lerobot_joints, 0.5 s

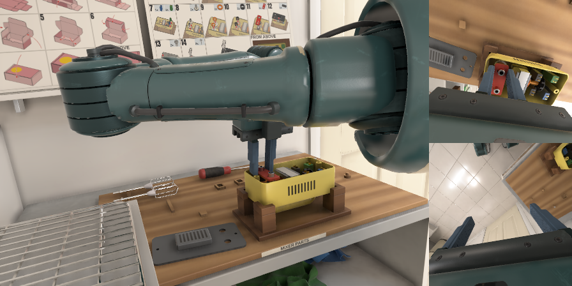R joints 133 15 -101 81 -50 98 -115, 416 -27 1236, 0 0 -100, 0 100 0, 110. L joints 72 94 -66 136 -93 91 72, 311 366 1007, 13 7 -99, 50 -87 0, 25. Torso joints 410. Base. Camera -270 352 1213, 95 18 -25, 16 -98 -9
{"right_j1.pos": 132.7, "right_j2.pos": 14.5, "right_j3.pos": -100.7, "right_j4.pos": 80.5, "right_j5.pos": -49.5, "right_j6.pos": 98.0, "right_j7.pos": -115.1, "right_grip.pos": 100, "left_j1.pos": 72.3, "left_j2.pos": 93.7, "left_j3.pos": -66.2, "left_j4.pos": 135.9, "left_j5.pos": -92.8, "left_j6.pos": 90.7, "left_j7.pos": 72.2, "left_grip.pos": 23, "t1.pos": 410.2, "forward.pos": 0.0, "left.pos": 0.0, "turn_left.pos": 0.0}

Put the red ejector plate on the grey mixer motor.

{"right_j1.pos": 132.7, "right_j2.pos": 14.5, "right_j3.pos": -100.7, "right_j4.pos": 80.4, "right_j5.pos": -49.5, "right_j6.pos": 98.0, "right_j7.pos": -115.1, "right_grip.pos": 100, "left_j1.pos": 71.2, "left_j2.pos": 93.9, "left_j3.pos": -67.0, "left_j4.pos": 136.1, "left_j5.pos": -94.0, "left_j6.pos": 89.3, "left_j7.pos": 72.3, "left_grip.pos": 0, "t1.pos": 410.1, "forward.pos": 0.1, "left.pos": 0.0, "turn_left.pos": 0.0}
